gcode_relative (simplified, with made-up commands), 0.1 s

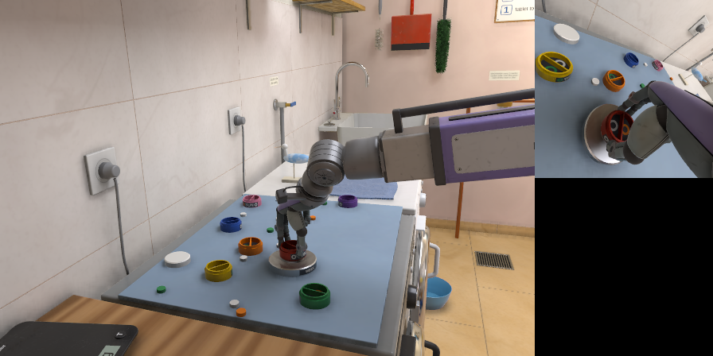R 662 121 907, -1 2 -100, 89 -46 -2, 49, tips 15 14 122, 24 77 123, 7 78 123, -8 29 64, -17 31 56. Base. Camera 188 813 1307, 58 -76 -28, -80 -60 -4

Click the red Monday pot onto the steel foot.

G91 G1 X0.4 Y0.0 Z-2.1 A0.0 B0.0 C0.0 S34.1
